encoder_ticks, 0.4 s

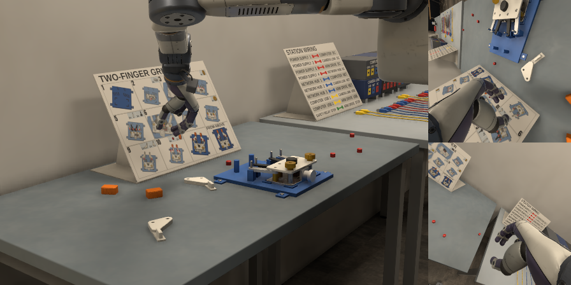R joints 65 124 -64 125 101 -49 5, 340 -500 1130, 0 0 -100, 100 0 0, 33, tips 15 23 124, 24 71 125, 7 70 125, -10 40 66, -21 39 60. L joints 90 49 -111 94 88 -38 -67, 615 230 939, 55 25 -80, 11 92 36, 34, tips 15 -22 124, 24 -71 125, 6 -71 125, -10 -40 66, -21 -39 60. Torso joints 759. Base. Camera -419 1133 1233, 68 -70 -24, -72 -69 -2
2782,3459,1324,3470,3201,1491,2104,33,15,23,124,24,71,125,7,70,125,-10,40,66,-21,39,60,3074,2609,787,3117,3046,1613,1287,34,15,-22,124,24,-71,125,6,-71,125,-10,-40,66,-21,-39,60,759,0,0,2048

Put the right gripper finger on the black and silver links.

2782,3459,1330,3469,3204,1485,2104,33,15,23,124,24,71,125,7,70,125,-10,40,65,-21,39,59,3067,2638,811,3094,3255,1568,1382,33,16,-23,124,24,-72,126,6,-71,125,-10,-41,65,-21,-39,60,756,0,0,2048
